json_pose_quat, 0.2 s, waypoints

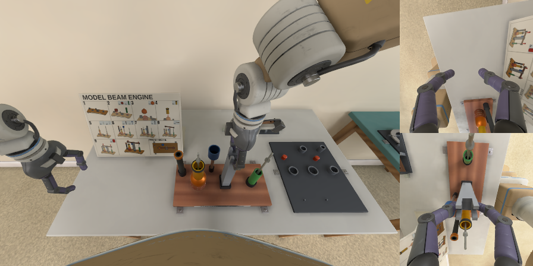R 306 -97 1014, -1 0 -100, -100 0 1, 31, tips 0 -23 146, 0 25 146. L 268 374 952, 0 0 -100, 100 -8 0, 47, tips 0 32 146, 0 -31 147. Base. Head 0 52. Camera 95 2 1386, 62 0 -79, 0 -100 0
{"right": {"position": [0.306, -0.097, 1.014], "rotation": [0.003, 0.707, -0.707, 0.000], "gripper": 0.031, "thumb": [0.000, -0.023, 0.146], "index": [0.000, 0.025, 0.146]}, "left": {"position": [0.268, 0.374, 0.952], "rotation": [0.001, -0.733, -0.680, 0.001], "gripper": 0.047, "thumb": [0.000, 0.032, 0.146], "index": [0.000, -0.031, 0.147]}, "base": [0.000, 0.000, 0.000], "head": [0.000, 0.900]}

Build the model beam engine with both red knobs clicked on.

{"right": {"position": [0.305, -0.097, 1.009], "gripper": 0.016, "thumb": [0.000, -0.004, 0.138], "index": [0.000, -0.004, 0.135]}, "left": {"index": [0.000, -0.032, 0.147]}, "head": [-0.003, 0.900]}
